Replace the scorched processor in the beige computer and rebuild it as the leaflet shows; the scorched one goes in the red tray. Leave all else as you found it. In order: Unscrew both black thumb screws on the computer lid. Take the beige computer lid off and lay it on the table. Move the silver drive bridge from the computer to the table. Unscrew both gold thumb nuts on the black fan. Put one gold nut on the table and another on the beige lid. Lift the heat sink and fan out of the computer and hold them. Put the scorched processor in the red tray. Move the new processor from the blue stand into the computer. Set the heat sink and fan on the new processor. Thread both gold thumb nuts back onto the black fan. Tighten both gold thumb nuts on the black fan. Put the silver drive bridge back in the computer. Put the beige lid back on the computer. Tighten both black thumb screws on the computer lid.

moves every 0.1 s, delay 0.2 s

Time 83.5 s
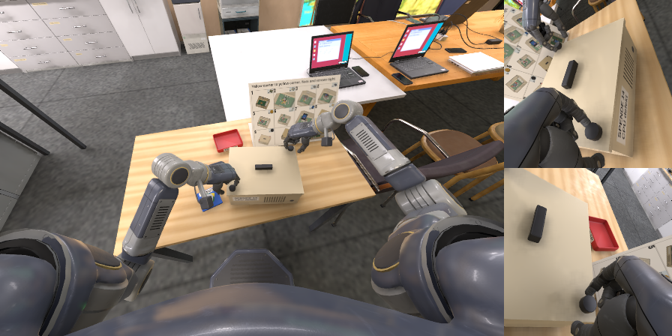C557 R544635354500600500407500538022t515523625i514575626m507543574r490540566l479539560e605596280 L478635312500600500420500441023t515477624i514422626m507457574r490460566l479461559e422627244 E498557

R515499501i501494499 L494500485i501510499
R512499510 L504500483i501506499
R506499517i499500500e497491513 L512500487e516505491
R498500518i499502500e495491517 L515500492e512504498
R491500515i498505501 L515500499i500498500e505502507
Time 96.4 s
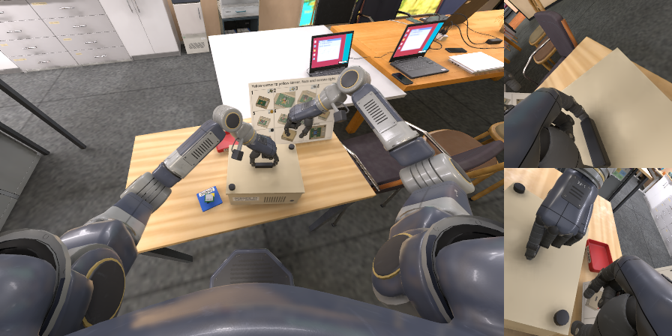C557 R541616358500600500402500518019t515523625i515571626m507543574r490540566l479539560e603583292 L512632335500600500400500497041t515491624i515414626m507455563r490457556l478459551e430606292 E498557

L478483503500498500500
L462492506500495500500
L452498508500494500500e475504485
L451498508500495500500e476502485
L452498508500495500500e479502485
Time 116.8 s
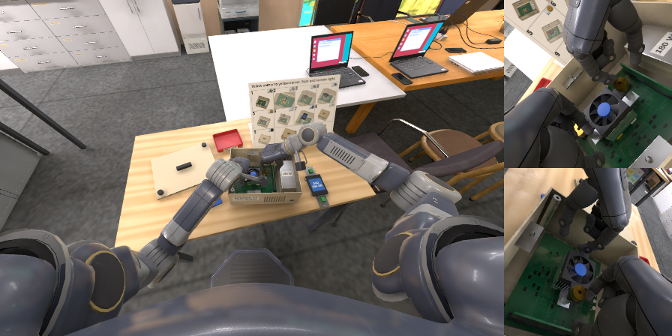C557 R518646337500600500401500515018t515525624i514571626m506544574r490541566l479539560e603593285 L494646329500600500476500403014t515476624i516437624m506457574r490460566l479460559e435629256 E498557

R511500485i501495499 L481499503i499493501
R514500494i501492499e508497491 L476500499i498493501
R512500505i501492499 L478501493i498501500
R507499513i500494499 L490501486i499508499
R502499517 L503500485i500509499
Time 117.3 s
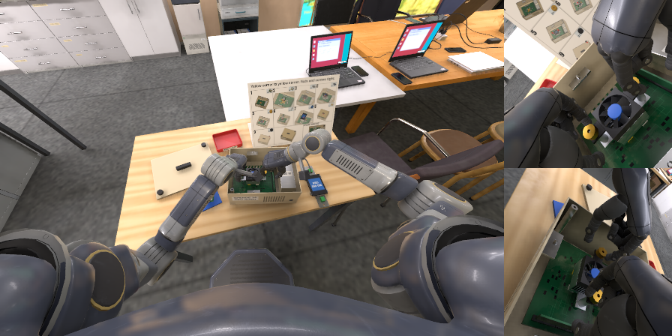C557 R521646331500600500401500514018t515525624i515571625m506544574r490541566l479539560e606594281 L487646331500600500476500403021t515476624i515422626m506457574r490460566l479460559e435630250 E498557

R495500516i499501500 L513500489i500509499
R489500511i499504501 L518500495
R485500504i499507502 L520500501i500501500
R486500494i499509502 L512500509
R490500485i499509502 L504500513i500496501
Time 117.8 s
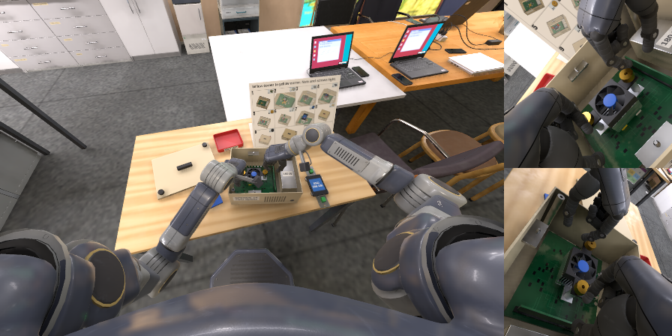C557 R519646339500600500401500515014t515525624i515564624m506544574r490541566l479539560e602593286 L492646327500600500477500403014t515476624i515436624m507457574r490460566l479460559e437630252 E498557

R497500479e506500492 L495499510i500496501e493496512
R504500479 L487499506i499494501
R511499485i501495499 L481499501i498495501
R515500494i501493499 L479500496
R513500504i501492499 L485500489
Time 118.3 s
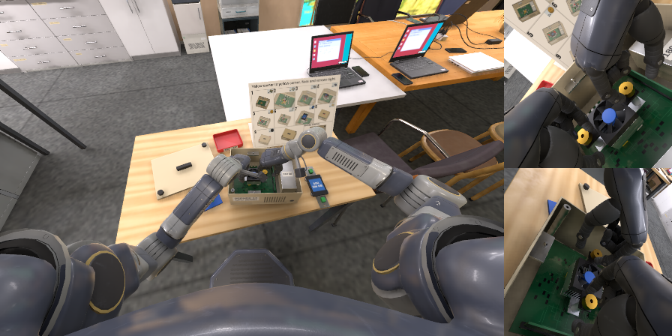C557 R518646331500600500401500514021t515525624i514577627m506544574r490541566l479539560e606594282 L491646332500600500476500403019t515476624i516427626m506457574r490460566l479460559e434629255 E498557

R509499512i500494499 L493500485i500507499
R503499518i499495499 L504500486i501508499
R495500518i499500500 L512500490i501506499
R488500512i499503500 L517500496
R484500504i499506501e492497513 L517500502
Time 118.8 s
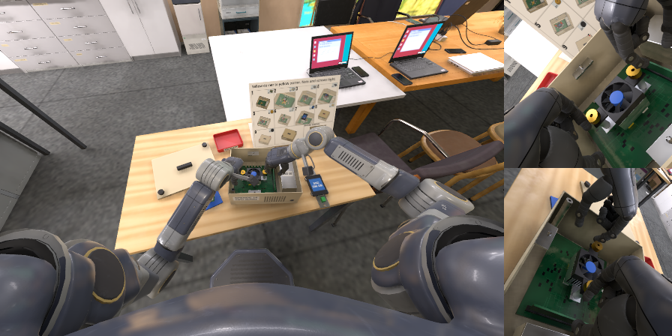C557 R523646337500600500401500514014t515525624i516564624m506544574r490541566l479539560e605594284 L487646327500600500477500403016t515476624i515432625m507457574r490460566l479460559e437631248 E498557

R481500494i499508501 L512500509i500497501
R481501487i499508502 L505500513i500496501
R487500488i499505501 L496500516i500495501
Ri500500501 L491499517i499495501
Ri500498500 L492499511i499495501
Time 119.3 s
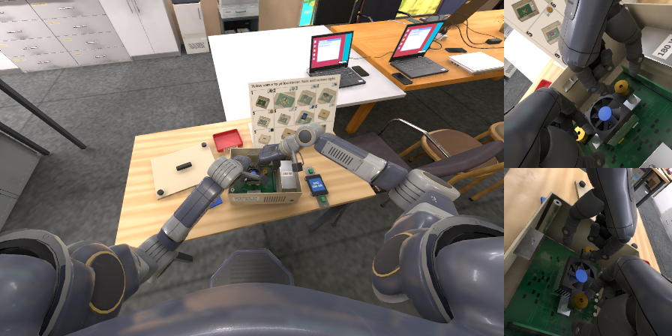C557 R515646336500600500401500514018t515525624i515571626m506544574r490541566l479539560e601593287 L494646331500600500476500403015t515476624i516435625m506457574r490460566l479460559e434628258 E498557

L496500503i499498500
Ri500498499 Li500500499
hold
Li500501500
hold
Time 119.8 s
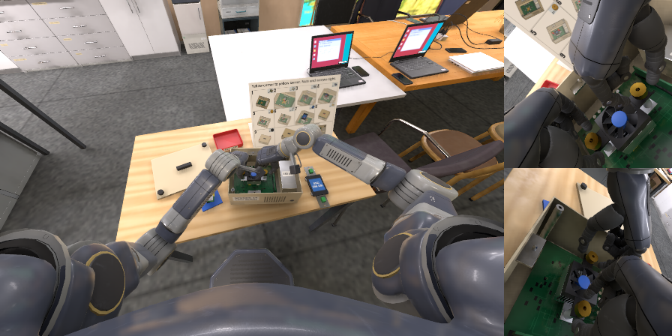C557 R514646335500600500401500515017t515525624i515569625m506544574r490541566l479539560e602593287 L491646335500600500477500403017t515476624i515430625m506457574r490460566l479460559e434627259 E498557

hold
R499500499
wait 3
R505499499 L500500499
R510498497
R510498490 L499499494
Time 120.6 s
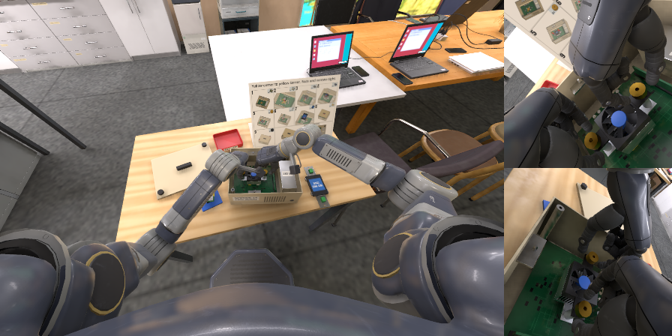C557 R515646335500600500401500515017t515525624i515569625m506544574r490541566l479539560e602593287 L491646335500600500477500403017t515476624i515431626m506457574r490460566l479460559e434627259 E498557

R509499485 L496498489
R512499487i501494500 L491498489
R515499494i501492499 L486499491
R513500504i501492499e504495498 L488499489i500507499
R508500513i500495499 L495499486i501509499e504503483
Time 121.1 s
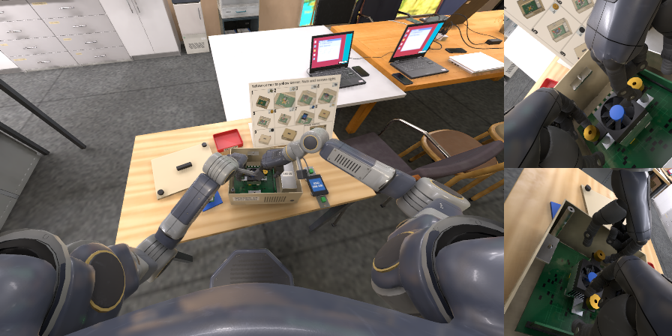C557 R520645331500600500401500514019t515525624i515572626m506544574r490541566l479539560e607594280 L489646332500600500477500403020t515476624i515424626m506457574r490460566l479460559e435629253 E498557

R501499516i499500500 L504500486i501509498e503501491
R494499515i499503501 L512500489i502508499
R488500511i499505501 L517500496i501504499
R485500504i499506501 L517500503
R486500494i499508501 L511500509i500498500
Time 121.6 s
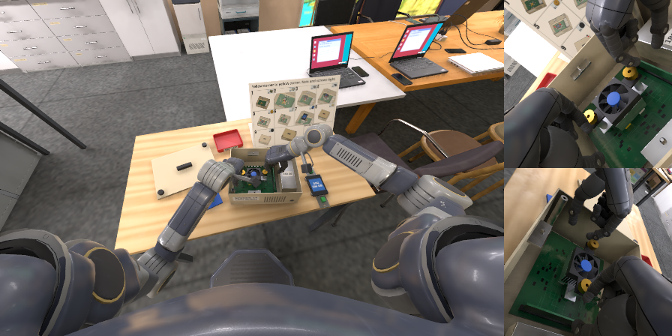C557 R521646339500600500401500515014t515525624i515564625m506544574r490541566l479539560e604592286 L490646327500600500477500403015t515476624i516435625m507457574r490460566l479460559e436630250 E498557

R490499485 L504500513i499496501
R497499479i500505501 L495499511i499495501
R505500479i501499500 L488498506i499494501
R511500485i501495500 L482499501
R514500494i501493499 L480500496i499501500
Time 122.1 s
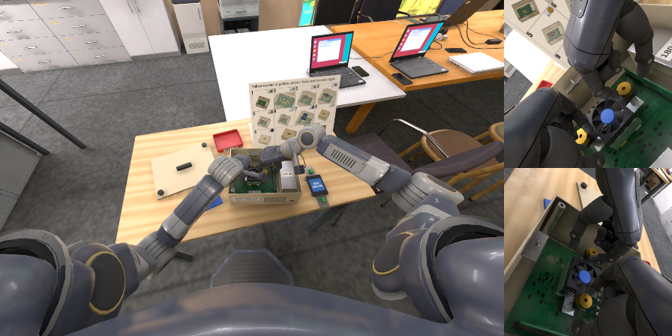C557 R518646333500600500401500515021t515525624i514577626m506544574r490541566l479539560e605594283 L493646331500600500476500403016t515476624i516431625m506457574r490460566l479460559e434628257 E498557

R512499504i501492499e505496498 L485500490i499506500
R509499512i500493499 L493500485i500508500
R503499518i499495499 L504500486i501509499
R495499518 L512500490i501508499
R488500512 L518500495i501505499
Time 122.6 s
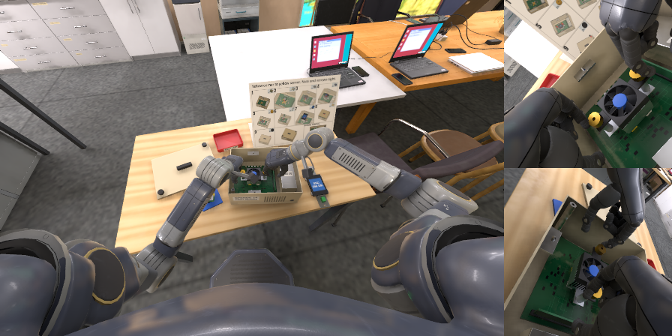C557 R523645334500600500401500514015t515525624i516565625m506544574r490541566l479539560e606593283 L486645328500600500477500403018t515476624i514428626m507457574r490460566l479460559e437630249 E498557

R485500504i499505501 L518500502
R487500494i499507501 L512500509i500497500
R491500485i499508502 L504500512i500495501
R496500478i499507501e506500492 L495499510i499495501
R503500477 L487498506i499494501e494498501
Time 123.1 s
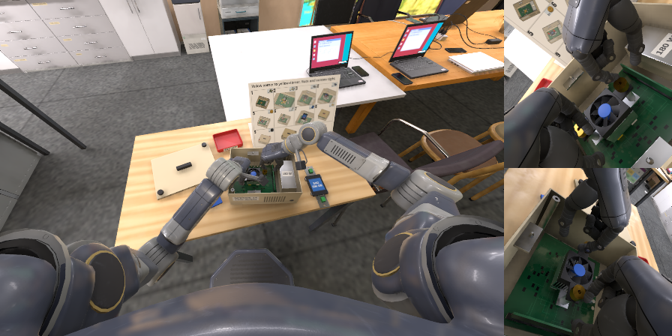C557 R518645337500600500401500515018t515525624i514572626m506544574r490541566l479539560e603593286 L494646330500600499476499403014t515476624i516436624m506457574r490460566l479460559e435628256 E498557

R511499485i501495499 L482499501i499495500
R515500493i501492499 L480500496i499501500
R513500504i501491499 L486500489i499505499
R508499512i500494500 L494500485i500507499
R502499517 L504500486i501507499
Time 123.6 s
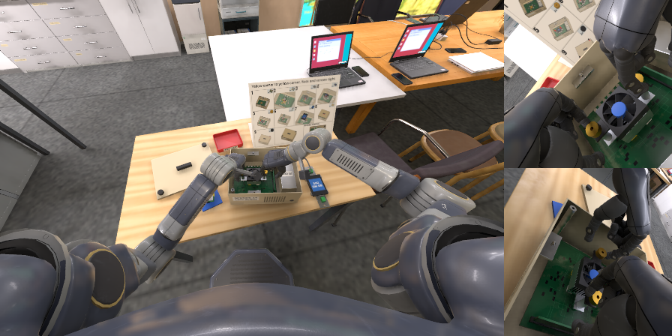C557 R522646331500600500401500514018t515525624i515571625m506544574r490541566l479539560e607593281 L487645331500600500477500403020t515476624i514425626m506457574r490460566l479460559e435630252 E498557

R495500516 L512500490i501507499
R488500510i499503500 L518500495
R484500503i499505500 L520500501
R482500495e493498509 L513500508i500496501
R482500488i500504501e496498506 L506500513i500495502
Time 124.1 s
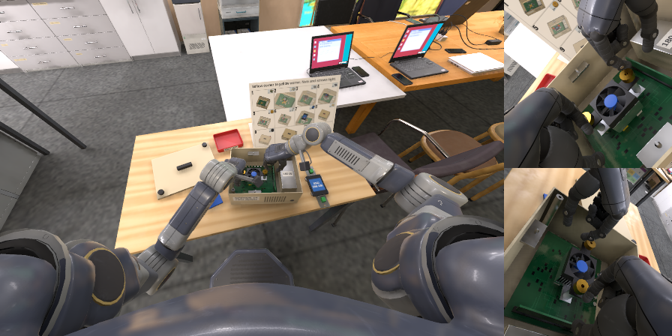C557 R520645339500600500401500515015t515525624i515565625m506544574r490541566l479539560e603593287 L491645327500600500477500403014t515476624i515437624m507457574r490460566l479460559e436629253 E498557

R488499490 L497499516i500495501
R496499496i500501500 L491500517i499495501
Ri500499500 L492500511
Li499499500
Li500501500
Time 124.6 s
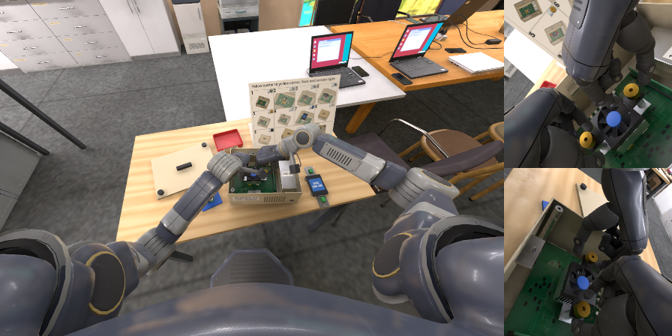C557 R514645336500600500401500514017t515525624i515570625m506544574r490541566l479539560e602592288 L492646335500600500477500403017t515476624i515431626m506457574r490460566l479460559e433627260 E498557

hold
hold
R500500499 L500500499
R500501499 L500500498
L499499493
R499499499 L496498488
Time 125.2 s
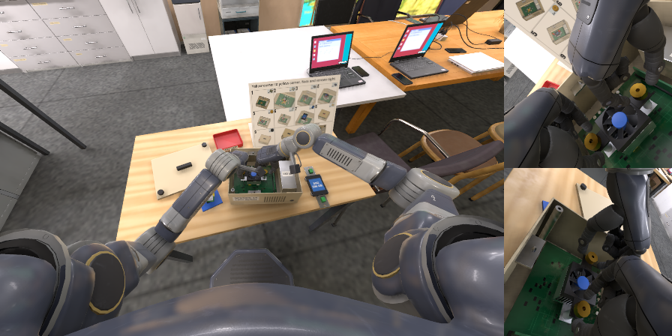C557 R514646336500600500401500514017t515525624i515569626m506544574r490541566l479539560e602592288 L491646335500600500477500403017t515476624i515431626m506457574r490460566l479460559e433627260 E498557

L490498489
L485499492
L487500489i500507499e501504483
L494500485i501509498
L504499485i501509498
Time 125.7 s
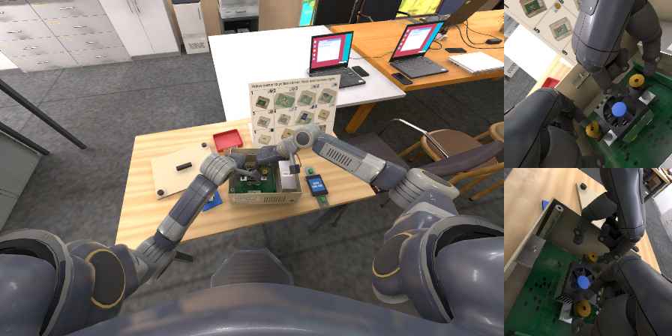C557 R514646335500600500401500515017t515525624i515569626m506544574r490541566l479539560e602592288 L487645331500600500477500403020t515476624i514425626m506457574r490460566l479460559e434630251 E498557

L513499489i501507499
L518500496
L516500504i500499501
L511500509i500497501
L504500512
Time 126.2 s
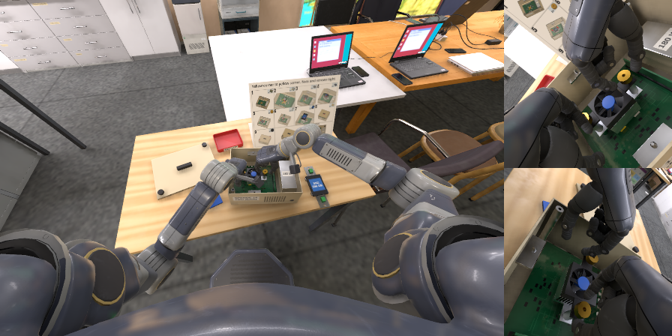C557 R514646336500600500401500515017t515525624i515569626m506544574r490541566l479539560e601592288 L492645327500600500477500403015t515476624i515435625m507457574r490460566l479460559e435629254 E498557

L495499511i500498500
L488499507
L483500501i499499500
L481500495i499503499
L486500488i500506499
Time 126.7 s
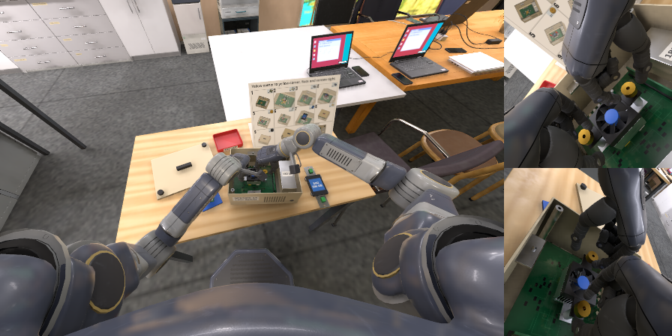C557 R514646336500600500401500515017t515525624i515569626m506544574r490541566l479539560e601592288 L491645332500600500476500403019t515476624i515427626m506457574r490460566l479460559e433628256 E498557

L494499484i501507499
L505499486i501506499
L512500490
L516500497i500500501
R501499499 L516500503i500498501
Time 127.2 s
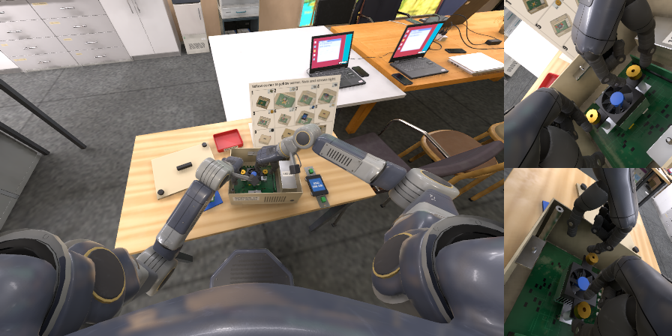C557 R514646336500600500401500515017t515525624i515569626m506544574r490541566l479539560e602592288 L488645327500600500477500403015t515476624i515434624m506457574r490460566l479460559e437630249 E498557

R505499498 L511500509i500497501e492493525
R509499496 L504500513i499496500
R509499490 L496499510i499498500
R509499485 L488499506
R512500487i501494499 L483499501
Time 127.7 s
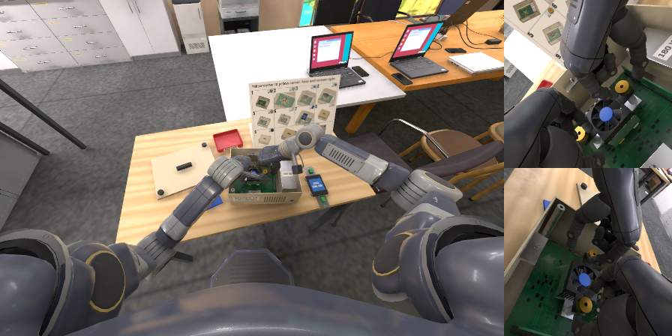C557 R517645334500600500401500515019t515525624i515573626m506544574r490541566l479539560e604593285 L494645330500600500476500403017t515476624i515431625m506457574r490460566l479460559e433628258 E498557

R515500495 L482500495
R512499504i500496499 L487500488i501507499
R507499511i500499500 L495500485i501507499
R500500515i500501500 L504500486i501506499
R494500516e491496515 L511500490
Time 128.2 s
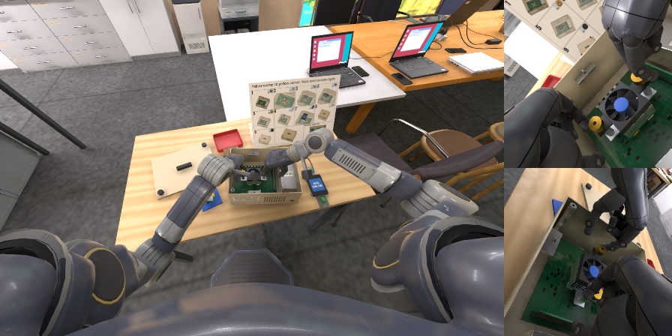C557 R523645332500600500401500515016t515525624i516567625m506544574r490541566l479539560e607593281 L486645329500600500477500403018t515476624i514429626m507457574r490460566l479460559e435630250 E498557

R488500511i499505501e490496516 L517499496
R483500504i499507501e490498513 L515500503i500499501
R480500494i499507501 L510500509i500497501
R481500487 L504499513
R488500490 L497499515i500497500
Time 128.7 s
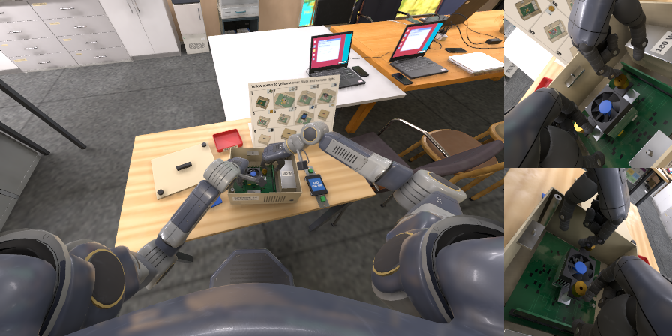C557 R518646338500600500401500515017t515525624i515569625m506544574r490541566l479539560e602592287 L493645327500600500477500403015t515476624i515434625m506457574r490460566l479460559e434629255 E498557

Ri500498500 L492500516
L493500510i499499500
L497499503
hold
Li500501500
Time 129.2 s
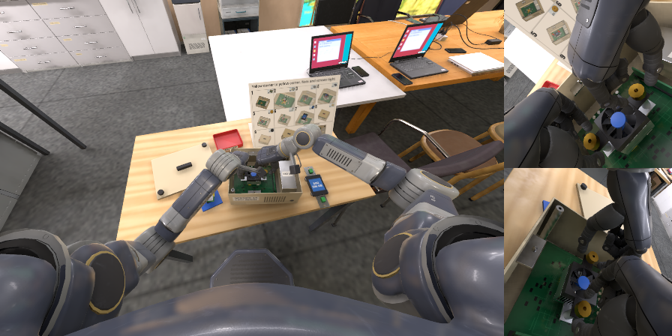C557 R514646335500600500401500514017t515525624i515570626m506544574r490541566l479539560e602592288 L491645335500600500477500403017t515476624i515430625m506457574r490460566l479460559e433627261 E498557

Rt500503501i500495500 L500500499t499496500i500505500
Rt500509501i500494500 Lt499495500i500506500
R499500499i500494500 L499501499t500495500i501506500
Rt500505500i501494500 Lt500495500i500506500
Rt500502499i500496499 L500500499t500496500i500505500
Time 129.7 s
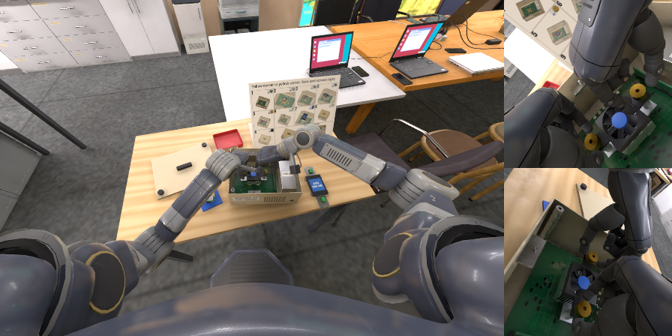C557 R514646335500600500401500515010t515529625i515565626m506544574r490541566l479539560e602593288 L491646335500600500477500403011t515472624i515435626m506457574r490460566l479460559e433627260 E498557

R500499499t500507497i501492497m500500498r500500498l500500499 Lt500501500i500502500
Rt501513496i502488496m500500497r500500497l501500497 Lt500496499i501506498m500500499r500500499
Lt501490497i502511496m500500497r500500497l500500498
Rt501513496i502489497m500500497r500500497 Lt501486496i502513495
R499498499i501488496m500500497r500500497l501500497 L499498499i502512496m500500497r500500497l501500497
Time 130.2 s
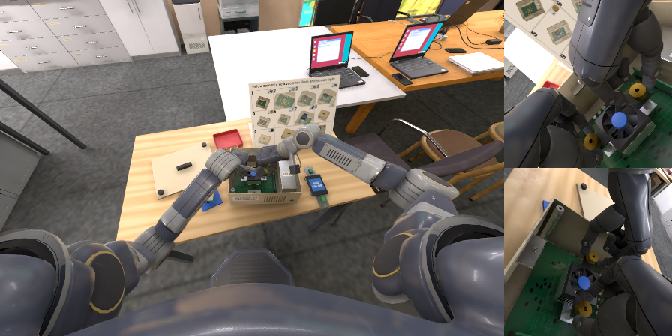C557 R514646335500600500401500515007t515532624i516563625m507544572r490540564l479539557e602593288 L491646335500600500477500403007t515470624i515439625m507456573r490460565l479460559e433627260 E498557

R499497499m500500497 L499497499i502512496m500500497r500500497
R499496499m500500497r500500497 L500496499m500500497l501499498
R500496499m500500497r500500497l500500498 L500496499m500500497r500500497l500500498
hold
Rm500500497r500501497l500501498 Lm500500497r500499497l500500498
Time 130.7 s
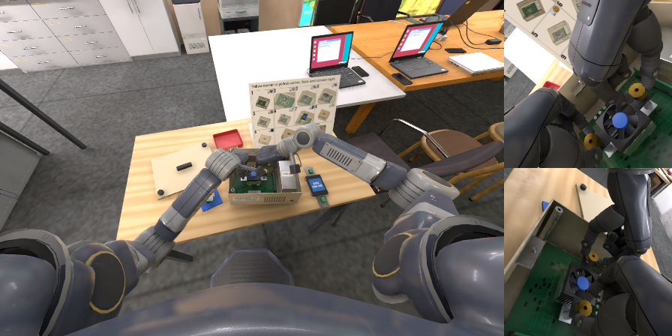C557 R514645335500600500401500514006t516532624i515563625m507544568r490540560l480539554e602592288 L492645335500600500477500403007t515469624i516439625m507456569r490460561l479460555e433627261 E498557

hold
hold
R499490499m500501498r499501499l500501499 L500491499m500500497r500499498l500499498
R501480499 L498482499e495494515
R508473503500502500500 L492473501
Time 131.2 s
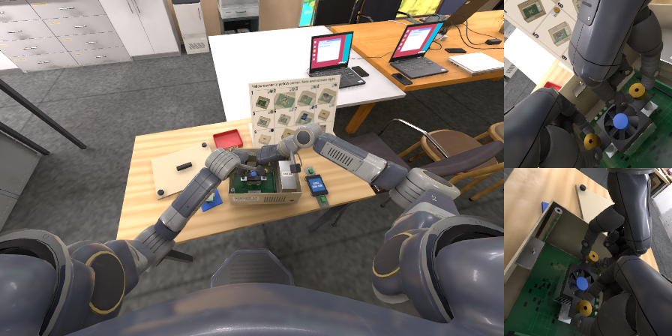C557 R514643335500600500401500515006t516532624i515563625m507544564r490541557l479540552e602591288 L492643335500600500477500403007t515469624i516439625m507456565r490459558l479460553e432626262 E498557

R518471508500506500500r500501499l500501499e511484498 L483470504t501487496m500499499r499499499l500499499
R531480513500510500500e516487490 L470480508
R542493519500514500500e517495482 L458494512t501489497i501511497
R547499521500515500500e515500480 L454506513t501493498i501507498r500499500
R548500522500515500500e512500482 L454516513t501494499m500500501l501500501
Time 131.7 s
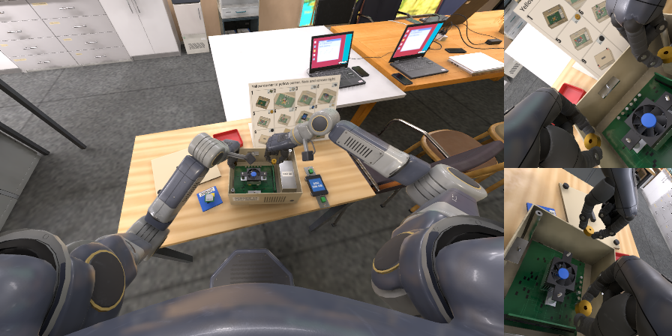C557 R527632342500600500404500529007t516532624i515563625m507545563r490542556l478542551e609586284 L479633339500600500477500403007t515469624i515439625m507455563r490458556l478458551e427623266 E498557

R548501522500515500500e510499485 L459525512t500493498i501508498r500500501
R547504521500515499500e508499487 L462530511t500491498i501510498
R545513520500516499500e505504488 L464533510t500489497i501510497r500500499
R542521519500516500500e502508489 L465533510t501488497i502512496m500500499l500500499
R539528517500515500500e499510492 L468531509t500487496i502513495
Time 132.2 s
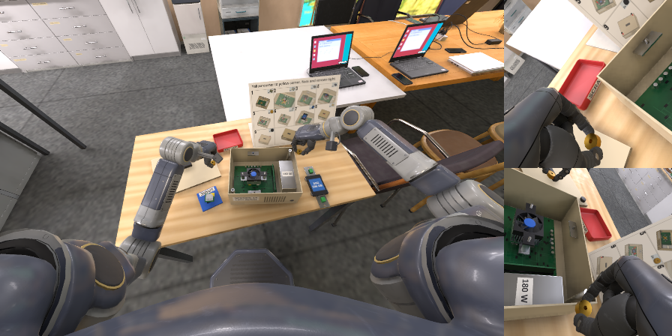C557 R554635354500600500417500556007t516532624i515563625m507545563r490542556l478542551e615586275 L456646346500600500476500403007t515469624i515438626m507455564r490457557l479458552e425627254 E498557

R537532516500515499500 L472527508
R536533516501515499500 L482522505
R535532516501515500500 L491517501t501489497i502511497
R534530515500514500500 L497509499t501491497i502510497
R529527513500512499500e493507505 Lt500495499i501506499
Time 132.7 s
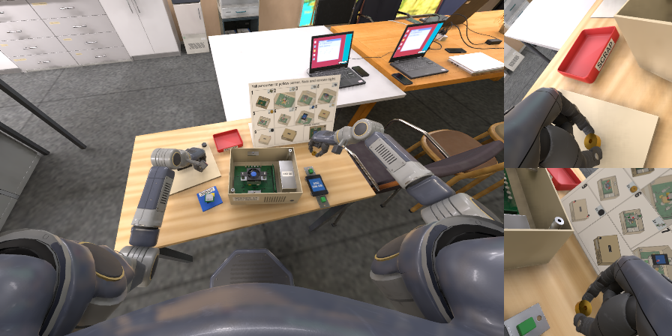C557 R575653364499600500437500577007t516532624i515563625m507545563r490542556l478542551e613593271 L444661349500600500476500403007t515469624i515439625m507455563r490457556l478458551e426628250 E498557

R518522508501508499500e494505505 Lm500500502r500500501l501501501
R508517503501504499500 Lr500500502l501501502
R502509501 Lm500500503
hold
hold
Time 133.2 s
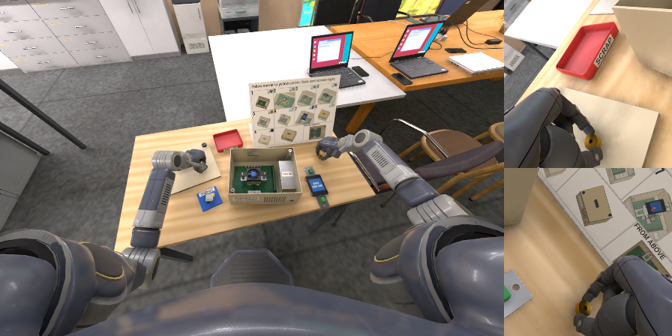C557 R584664369500600500447500585007t516532624i515563625m507545563r490542556l478542551e609597273 L444662349500600500477500403008t515470624i516438626m507455565r490457558l479459552e426628249 E498557

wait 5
Rt500506498i501494498 L500500499t500497499i500503499
Rt499500500i500499500 Lt500499500i500501500
Rt500498500i500501500 Lt500502500i500498500
R499497499t500497500i500503500 L499497499t500503500i500497500
R498487498t500497500i500504500 L499486498t500504500i500496500
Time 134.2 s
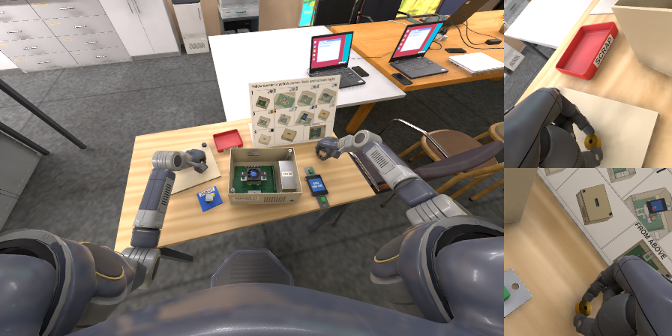C557 R584664369500600500447500585009t515531624i515564625m507545563r490542556l478542551e609597273 L444662349500600500477500403009t515471624i515438626m507455566r490457558l479459553e426628249 E498557

R494476496500501500500t500492500i500508500m500500502r500499502l500499501 L498472497t500507500i500491500m500500502r500500502l500500502
R482470492500504500500t500484500i500515500m500499507r500497503l500498505 L495460492t500514500i499485500m500501505l500502503
R470468487500507500500t500478500i500520500m500498507r500498506l500499504e512487494 L491452486t500521500i499479499r500503504l501502503e485494507
R463468484500508500500i500516500m500499507l501498504e510486496 L489449483t500526500i500476499m499501505r500502504l501502503
R461469484500508500500m499500505r500500503l501499504e506489500 L490453484t500527498i500475498m499500504r500500503
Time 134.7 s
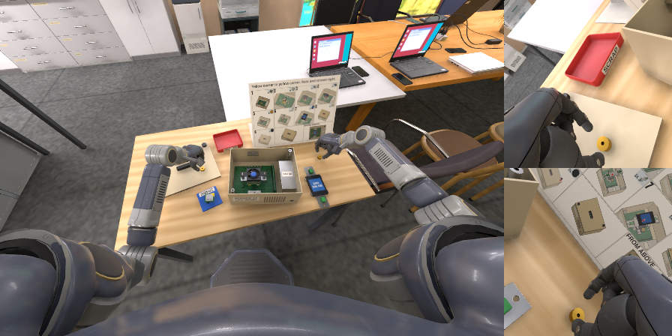C557 R578654366500600500451500587026t515519624i515576625m507544567r490540558l478540553e614592270 L443648347500600500477500403026t515481625i515425626m507456569r490458560l478460555e422626251 E498557

R461470484500508501500t500496500r500500502l501499504e503492504 L493476488t501517499r500499503l500500502
R461471484500508501500r500500502 L496500493r500500502
R459474483499508500500m500500501r500500502 L498506497t500502500r500500502l500500502
R457478482499509500500r500500502l500500501 Lr500501501
R455486481500509501500r500500502 Lr500501501
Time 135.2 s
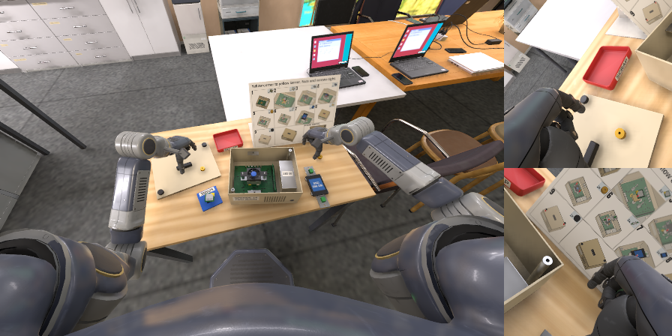C557 R557637358500600500464500593046t515505624i515588625m506544573r490540563l479539559e615588272 L439634341500600500477500403069t515510624i515397624m506456574r490459564l479461558e419625252 E498557

R453494480500508501500e483506522
R453498480499508500500
R453499481500508500500
R452500480500508500500
R452500480500508500500e464507531
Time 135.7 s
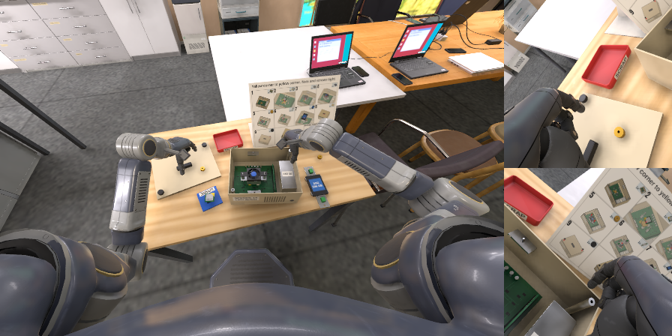C557 R532632347500600500480500598046t515505624i515588625m506544574r490540566l479539559e605593285 L439634341500600500477500403069t515511624i515397624m506456574r490460566l479461559e419625252 E498557

R453500480500508500500e461505530
R455504481500508500500e458507526
R465519485500506500500e466512514
R478533490500504500500e478515501
R490535494e491514494
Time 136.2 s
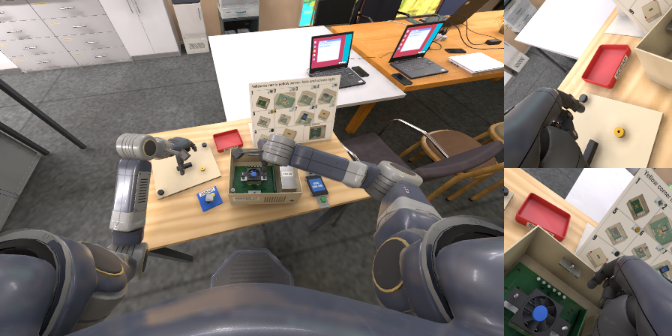C557 R507634337500600500494500600046t515505624i515588625m506544574r490540566l479539559e584597298 L439635341500600500477500403069t515511623i515397624m506456574r490460566l479461559e420625252 E498557

R497531497e498511492
R501525499
R501519499
R501510499
R500502499
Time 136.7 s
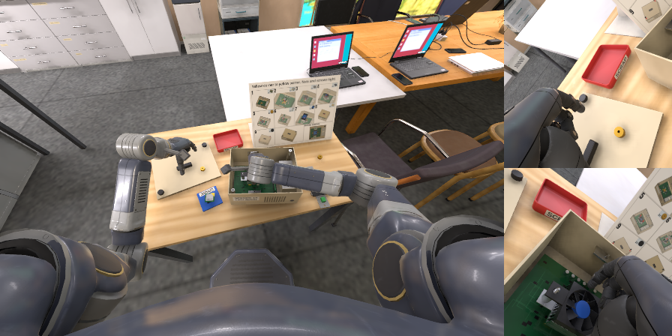C557 R503651335500600500497500600046t515505624i515588625m506544574r490540566l479539559e581604294 L439634341500600500477500403069t515511623i515397624m506456574r490460566l479461559e420625252 E498557

hold
hold
hold
hold
R501500499
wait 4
Li500499500
Lt500501500
Li501498500
Lt500501500
Lt500501500
hold
